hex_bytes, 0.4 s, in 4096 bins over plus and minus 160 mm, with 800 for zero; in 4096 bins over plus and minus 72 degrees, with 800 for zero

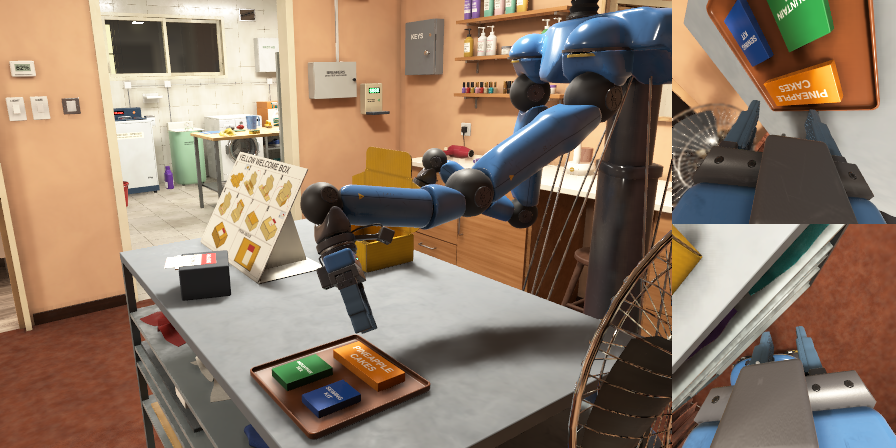R 205 456 1633, -41 91 1, 2 0 100, 34. L 38 396 813, 31 82 -48, 17 46 87, 66. Base. Camera 1316, -1 26 96, 100 3 0

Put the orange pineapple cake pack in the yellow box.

800800800800800800A368247E680C7FC7FDC024C4800800800
